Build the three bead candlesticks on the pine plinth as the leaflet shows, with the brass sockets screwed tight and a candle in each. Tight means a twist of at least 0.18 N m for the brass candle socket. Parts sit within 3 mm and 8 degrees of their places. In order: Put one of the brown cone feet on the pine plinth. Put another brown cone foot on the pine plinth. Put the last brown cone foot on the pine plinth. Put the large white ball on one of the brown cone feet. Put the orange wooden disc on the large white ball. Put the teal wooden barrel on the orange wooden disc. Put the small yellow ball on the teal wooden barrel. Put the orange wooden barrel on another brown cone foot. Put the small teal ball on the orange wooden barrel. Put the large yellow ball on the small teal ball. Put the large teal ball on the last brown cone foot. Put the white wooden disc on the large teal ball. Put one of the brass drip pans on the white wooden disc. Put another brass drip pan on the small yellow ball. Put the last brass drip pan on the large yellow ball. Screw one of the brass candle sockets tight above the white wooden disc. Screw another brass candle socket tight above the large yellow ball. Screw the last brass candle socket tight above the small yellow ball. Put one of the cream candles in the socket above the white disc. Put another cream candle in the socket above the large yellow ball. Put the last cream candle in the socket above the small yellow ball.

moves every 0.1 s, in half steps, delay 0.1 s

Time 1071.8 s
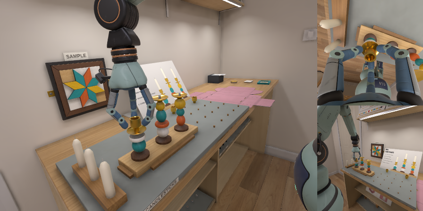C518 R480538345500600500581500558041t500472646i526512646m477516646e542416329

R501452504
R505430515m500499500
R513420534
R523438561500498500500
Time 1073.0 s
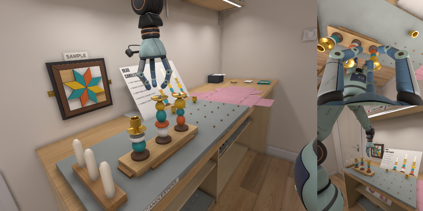C518 R495523388500600499579501561040t500472646i524514646m476514647e553414341

R536532597502498500500
R536536597502498500500
R534538597502496500500
R534542595
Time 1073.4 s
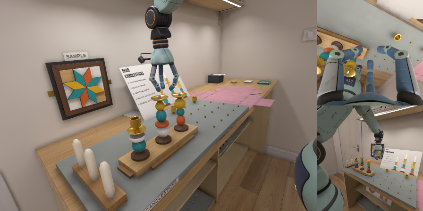C518 R503531410500600500578500563040t500472646i524514646m476514647e551421353

R533546591502498500500
R532552585502498500500
R528560578
R519560555
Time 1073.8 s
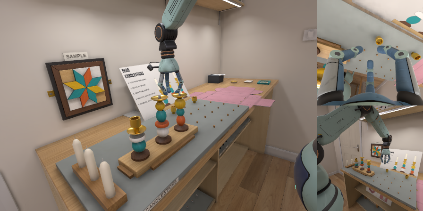C518 R510541430500600499576500564040t500472646i524514646m476514647e551432366

R510550529
R504528511502498502500
hold
R500500500500500500500
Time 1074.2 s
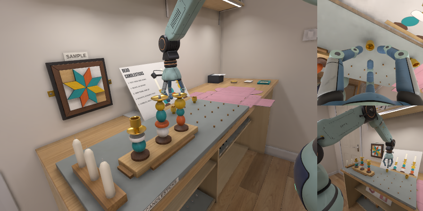C518 R512550436500600500576500565040t500472646i524514646m476514647e550440373

hold
hold
R500516498
R500532498
